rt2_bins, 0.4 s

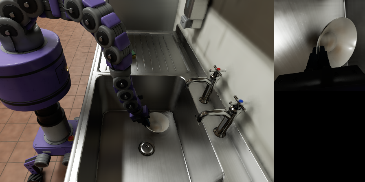R 592 -147 692, 47 -3 -88, 88 -7 47, 7. Base. Camera 460 -706 1472, 8 73 -68, 100 -6 5

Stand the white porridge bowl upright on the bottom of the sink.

0 128 128 106 129 126 128 254 128 128 128
